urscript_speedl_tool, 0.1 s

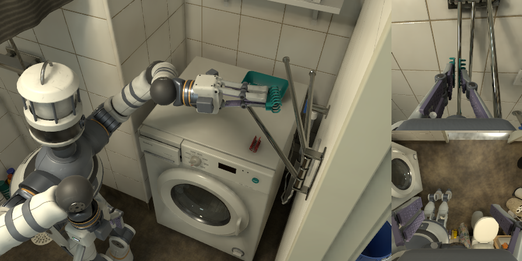R -236 794 366, 0 100 0, -42 0 -91, 120. L 138 528 593, 96 -11 -25, 11 99 -1, 14. Camera 1071, -1 73 68, 100 1 0

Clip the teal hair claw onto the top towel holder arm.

speedl(in_tool([0.000, 0.000, 0.000, 0.00, 0.00, 0.00]), a=5) # right
rq_move(0) # right
speedl(in_tool([-0.012, 0.016, 0.054, 0.00, 0.00, 0.00]), a=5) # left
rq_move(237) # left
